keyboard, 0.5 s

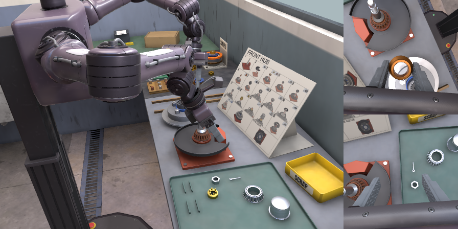R 99 529 794, 47 88 8, 17 0 -99, 76. L 39 495 1080, -12 94 -32, -94 0 34, 42. Base. Camera 705, -4 50 86, 100 7 0

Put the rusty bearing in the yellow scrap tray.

R> a22 r4 w47 l1 L> x8
